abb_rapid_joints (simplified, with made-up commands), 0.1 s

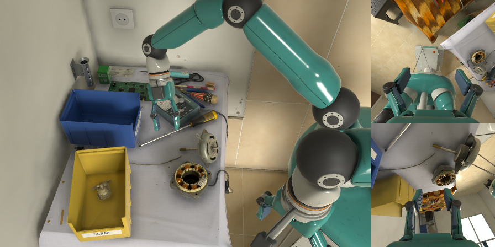R joints 64 31 84 18 69 63, 325 -547 160, 24 49 -84, -70 68 19, 48. L joints -42 35 76 -15 83 45, 436 -54 385, 0 0 -100, 0 -100 0, 96. Torso joints 524. Camera 729 33 973, -42 -51 -75, -77 64 -1
T_ROB_R: MoveAbsJ [64.1,30.8,84.4,18.4,68.6,63.3], v10, fine, tool0;
T_ROB_R: g_MoveTo 48.4;
T_ROB_L: MoveAbsJ [-41.6,35.5,75.9,-14.9,82.5,45.3], v10, fine, tool0;
T_ROB_L: g_MoveTo 96.0;
Set_torso [524.4];

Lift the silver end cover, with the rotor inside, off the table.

T_ROB_R: MoveAbsJ [72.7,30.9,86.6,22.4,73.2,59.1], v400, fine, tool0;
T_ROB_L: MoveAbsJ [-41.6,35.4,75.9,-14.9,82.5,45.3], v10, fine, tool0;
